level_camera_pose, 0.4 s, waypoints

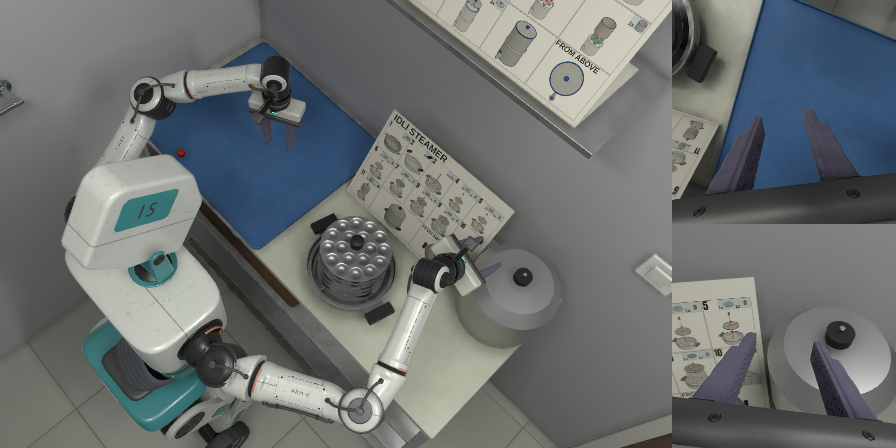R 436 1280 605, 67 58 47, 51 11 -86, 64. L -68 1295 915, 1 100 0, -95 0 32, 47. Base. Camera 2394, 5 88 46, 100 -6 0
R609820401567558547551511414064 L483824479501600500405500532047 B500500500

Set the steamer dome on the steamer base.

R637818393572557539548500412064
